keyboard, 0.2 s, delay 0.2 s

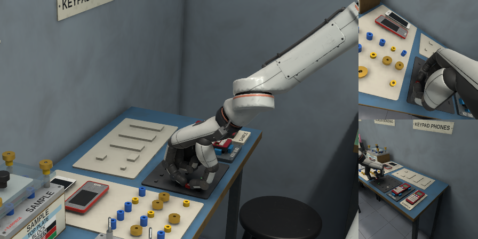R 54 691 1254, -1 100 0, -84 0 54, 0, tips 25 51 155, 26 81 156, 9 61 101, -14 57 90, -30 56 81. Base. Camera 705, 2 38 92, 100 -5 0

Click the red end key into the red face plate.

> d7 r14 w31 e10 middle 0 0 -2 ring 0 1 -2 little -1 1 -1
